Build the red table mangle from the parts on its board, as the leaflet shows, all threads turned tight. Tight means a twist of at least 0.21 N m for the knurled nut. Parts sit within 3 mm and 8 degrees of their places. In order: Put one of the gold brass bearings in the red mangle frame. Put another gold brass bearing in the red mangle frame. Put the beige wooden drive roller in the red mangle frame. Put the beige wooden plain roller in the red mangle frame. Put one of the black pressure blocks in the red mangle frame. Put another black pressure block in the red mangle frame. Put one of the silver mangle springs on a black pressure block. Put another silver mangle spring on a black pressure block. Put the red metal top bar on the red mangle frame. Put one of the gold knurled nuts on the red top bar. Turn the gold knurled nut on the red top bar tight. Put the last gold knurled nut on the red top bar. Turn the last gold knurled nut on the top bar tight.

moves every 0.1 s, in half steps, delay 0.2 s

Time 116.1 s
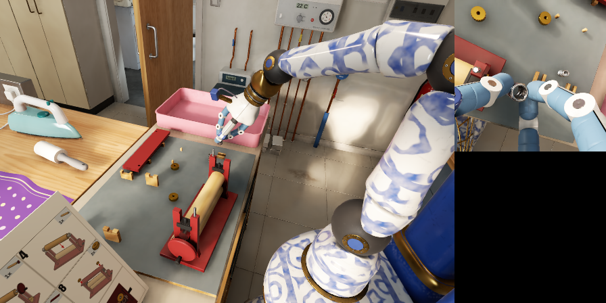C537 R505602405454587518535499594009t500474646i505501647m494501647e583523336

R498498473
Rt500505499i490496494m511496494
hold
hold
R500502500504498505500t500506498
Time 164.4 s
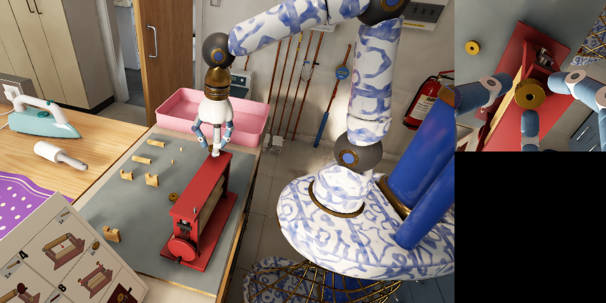C537 R499605394500600500593500463036t500474646i523513647m477513647e574511393

Rt500504500i495498500m504497500
Rt500504500i495498500m505498500
Rt500504500i495498500m505498500
Rt500504500i498499500m500500499
Rt500504498i494496496m507496496
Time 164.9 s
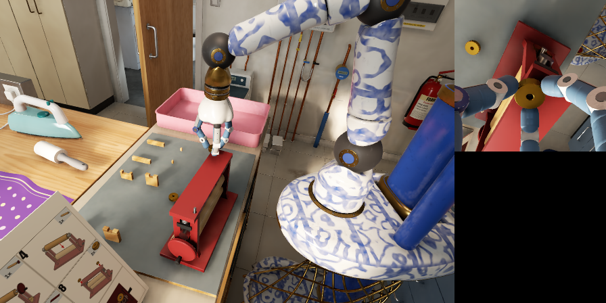C537 R499605394500600500593500463024t500480647i517510647m482510647e574511393

Rt500509495i487492492m514492492
R500500500500502500500t500511494i485491491m517491491
R500500500500534500500t500509496i487492493m514492493
R501500502500576500500
R501500502500598500500t500509496i486493493m514492493
R501500502500604500500t500511495i484492491m516491492
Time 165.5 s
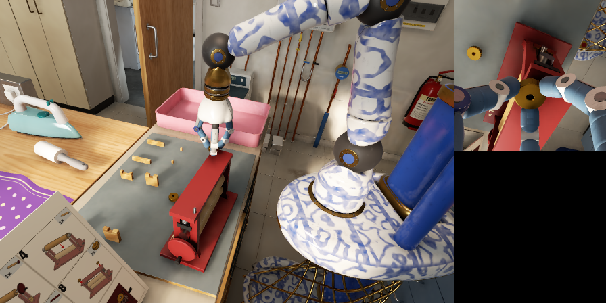C537 R499605394500600500585500447022t500481646i516509646m483509646e574511393

R501500502500604500500t500513494i482491490m518490490
R500500500502604499500i481490489m519489490
R500500500502604499500
R501500502501604502500
R501500502501604502500
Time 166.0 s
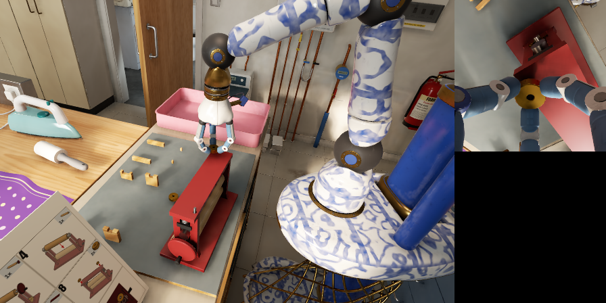C537 R499605394500600500505500400021t500482646i516509646m483509646e574511391

R501500502500604500500
R501500502500604500500
R501500502500604500500
R500500500500604500500
R500500500500606500500
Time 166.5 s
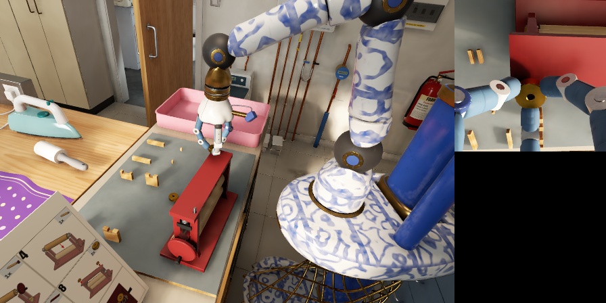C537 R499605394499600500420500440021t500482646i516509646m484509646e574511390

R501500502500604500500
R501500502500604500500
R501500502502604499500
R500500500502604499500
R500500500500604500500
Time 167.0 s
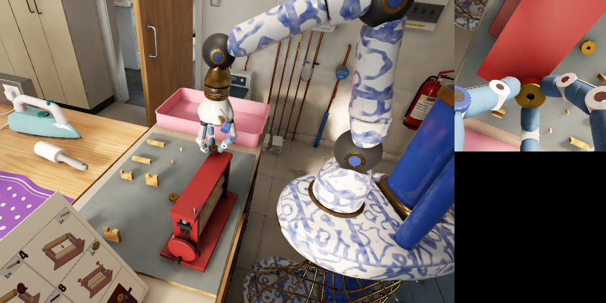C537 R499605394500600500406500533021t500481646i516508646m484509646e574511389

R500500500501604502500
R501500502501604502500
R500500500500604500500
R500500500500604500500
R500500500500604500500i480491489m517491490
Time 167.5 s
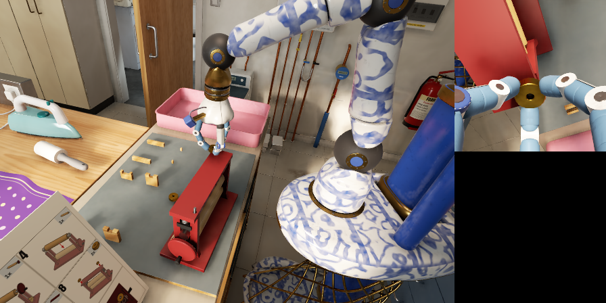C537 R499605394500600500474500597021t500481646i516508646m484509646e574511389

R500500500502604499500
R501500502502604499500
R501500502501604502500
R501500502501604502500
R501500502500604500500
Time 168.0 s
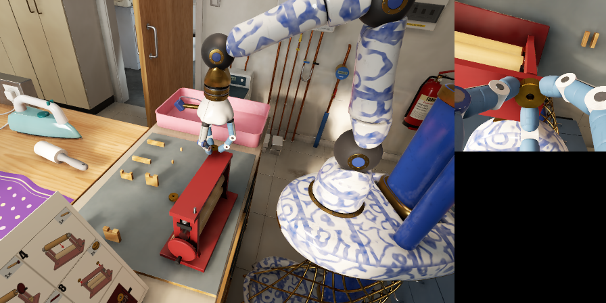C537 R499605394500600500566500576021t500481646i516508646m484509646e574511388

R501500502500602500500
R501500502502568499500
R501500502502528499500
R501500502500506500500
hold
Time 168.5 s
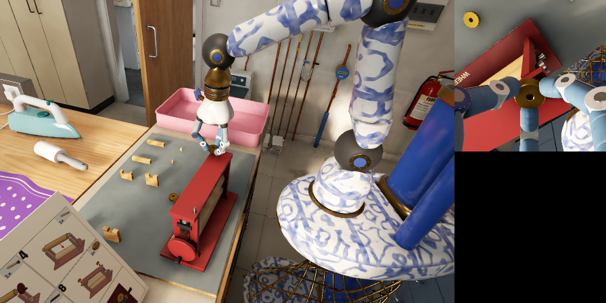C537 R499605394500600500600500507021t500481646i516509646m483509646e574511387

Rt500512494i483493491m516492492
Rt500505498i493497497m507497497
Rt500499500i501500500m499500500
Rt500499500m499500500
Rt500498500i501501500m499501500
Rt500498500i502501500m499501500
Rt500496500i504503500m496503500
Rt500491500i508505500m492505499
Rt500493500m493505500
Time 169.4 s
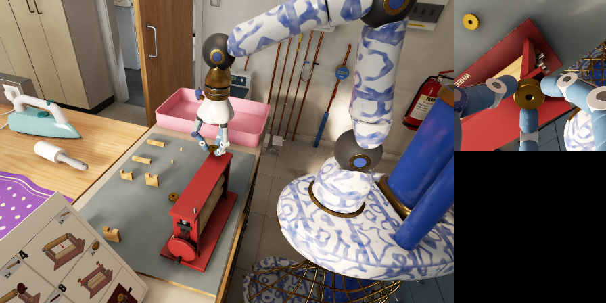C537 R499605395500600500600500506026t500478646i517510646m481510647e574511387

Rm496503500
R499500498500496500500
R500500500500462500500i501501500
R500500500500418500500
R500500500500396500500e500500511
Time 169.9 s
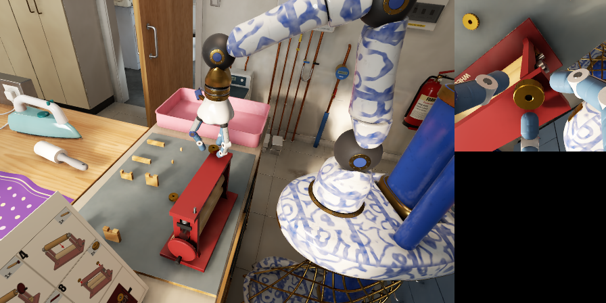C537 R499605394500600500600500507043t500470646i525514646m474515646e574511387

R500500500499390498500
R499500503499388498500
R499500498498388501500
R500498500498390501500
R501498502500390500500
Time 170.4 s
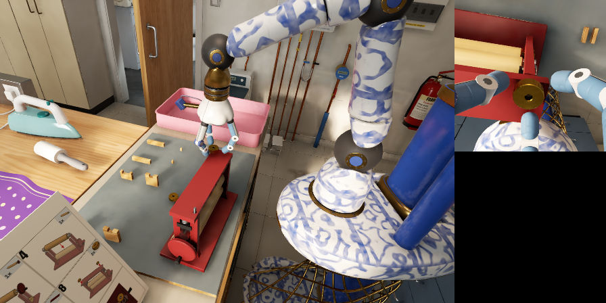C537 R499605395501600500555499583044t500470646i526515646m474515646e574511389

R500500500500388500500
R499500498499388498500
R500500500499388498500
R501500502499390498500
R500498500500390500500
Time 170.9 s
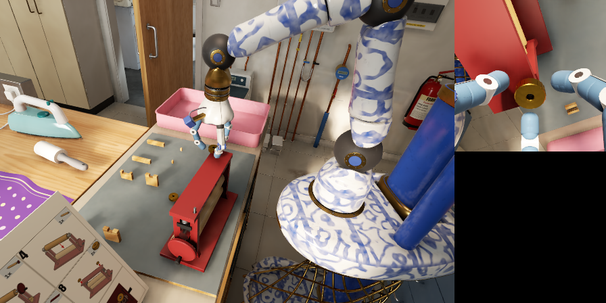C537 R499605394500600500456500590044t500470646i526515646m474515646e574511389

R500498500498388501500
R500500500499388498500
R500500500499390498500
R500500500500388500500
R500500500500388500500
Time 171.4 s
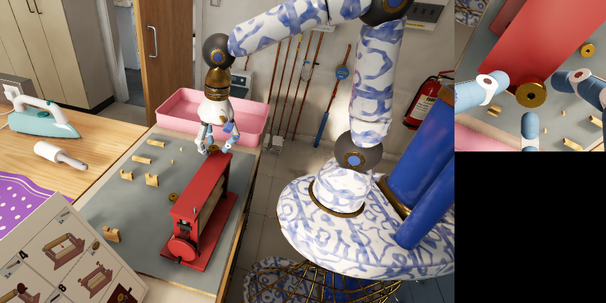C537 R499605395500600500400500507044t500470646i526515646m474515646e574511390

R500500500499388498500
R500500500499390498500
R500498500500390500500
R500498500500388500500
R500500500499388498500e502502510
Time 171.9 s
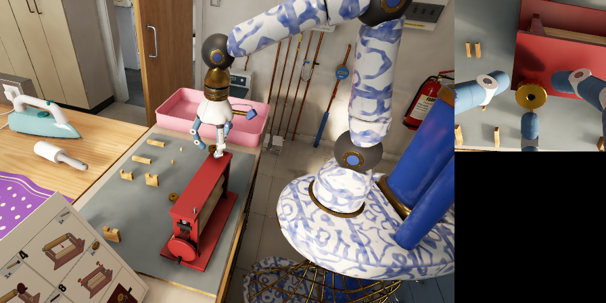C537 R499605394500600500443500418044t500470646i526515646m474515646e574511390

R500500500499388498500
R501498502498390501500
R500500500498390501500
R500500500500388500500
R500500500500392500500
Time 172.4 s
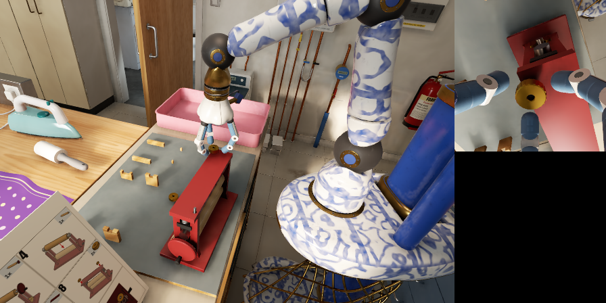C537 R499605395500600500543500410044t500470646i526515646m474515646e574511392

R500500500500426500500
R500500500500470500500
hold
hold
Rt500503500i497498500m504498500
